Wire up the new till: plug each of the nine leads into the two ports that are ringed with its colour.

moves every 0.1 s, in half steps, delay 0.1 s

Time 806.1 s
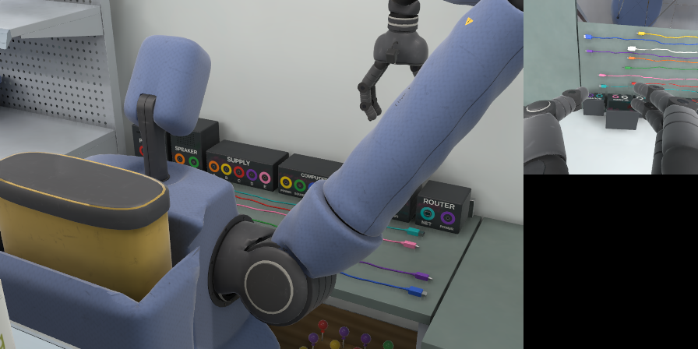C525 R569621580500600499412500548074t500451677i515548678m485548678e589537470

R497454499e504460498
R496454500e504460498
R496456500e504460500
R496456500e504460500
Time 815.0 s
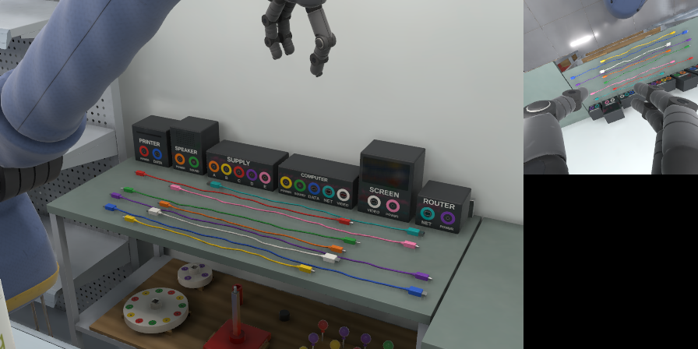C525 R517583547500598520440484579074t500451677i515548678m485548678e480510425

R537544450510508502500e510564436
R533548457508506503500e512564445
R526550462508504503500e512562452
R523548467508504503500e512562455
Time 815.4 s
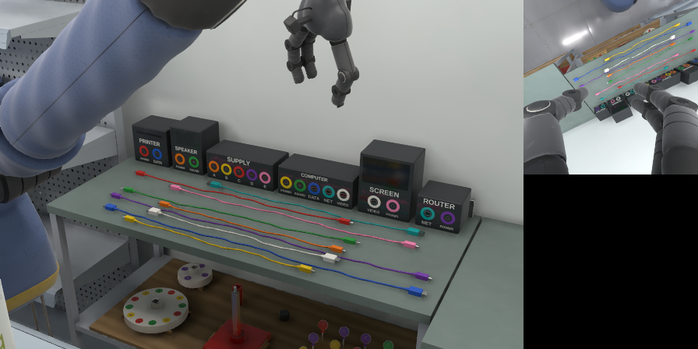C525 R526593536498596527445476580074t500451677i515548678m485548678e482523412

R518546474508504503500e513560460
R514544480505502503500e513554468
R510538485505502503500e512548476
R505534489503502502500e510544478
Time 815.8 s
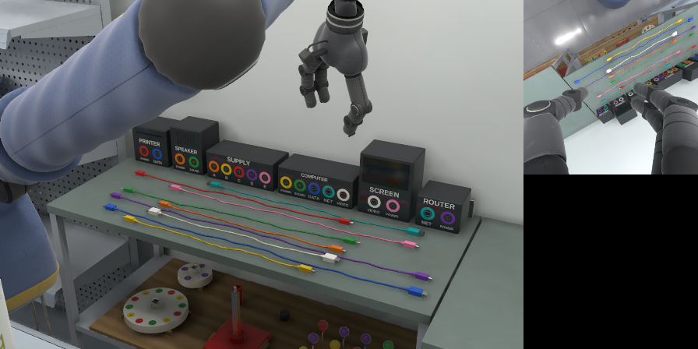C525 R531604531496594533447470580074t500451677i515548678m485548678e484535404

R504526491503502502500e508536481
R502520494
R501514496503500500500
R498506499
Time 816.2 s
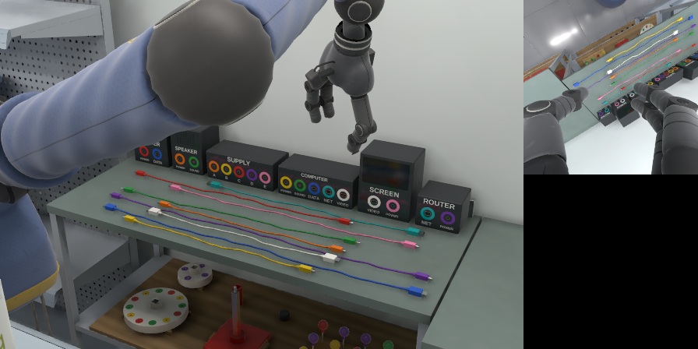C525 R532610529494593536449467579074t500451677i515548678m485548678e486542400

hold
hold
hold
R497500500
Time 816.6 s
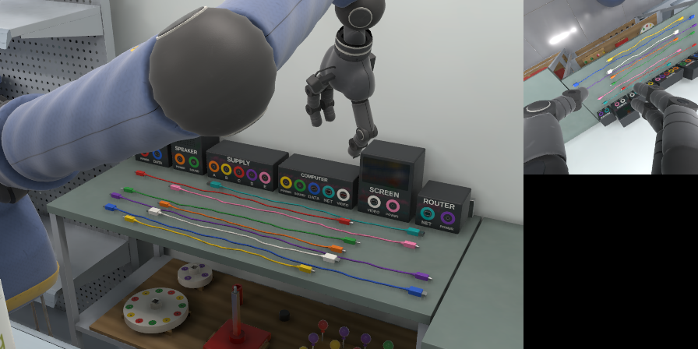C525 R533612528494593536449466579074t500451677i515548678m485548678e486544399

R498504499
R500508497502500501500
R500514497
R500522497503500502500
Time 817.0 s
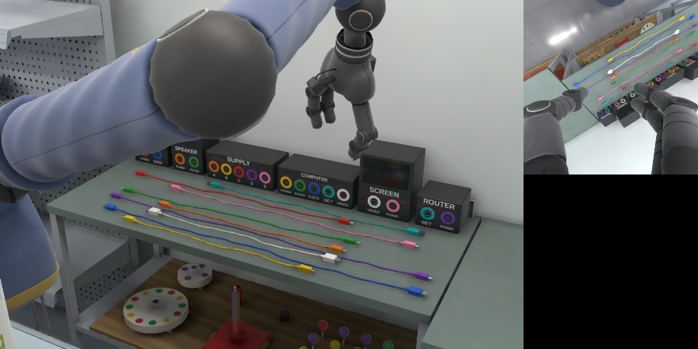C525 R533613528494593537449466579074t500451677i515548678m485548678e487545399

R500528500503500502500
R500534500505500503500e517552490
R500538503505498503500e520560489
R499544504505498503500e523566492
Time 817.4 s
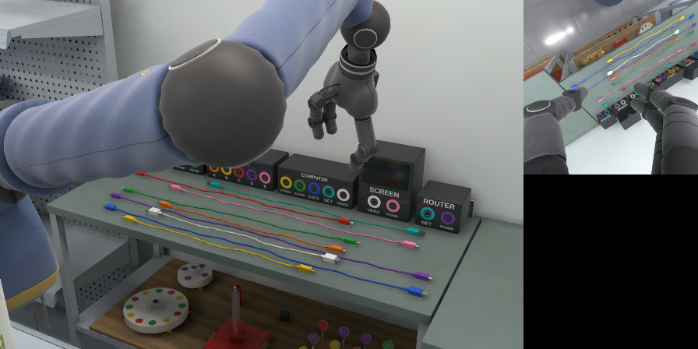C525 R534619528492592539450462578074t500451677i515548678m485548678e489552397

R496550509505498503500e523568494
R494552515505496503500e527574497
R492556521505496503500e529578501
R489558526505494503500e530578506
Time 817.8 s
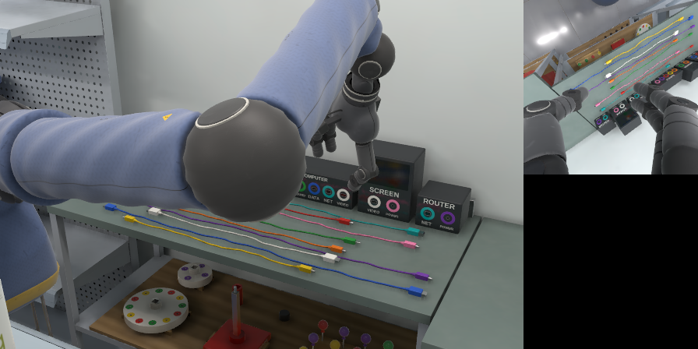C525 R534630530488590543449458575074t500451677i515548678m485548678e494567396

R485562531505494503500e529576511
R481560538507492505500e529574515
R479558544505492503500e533576523
R476556549505490503500e533570530
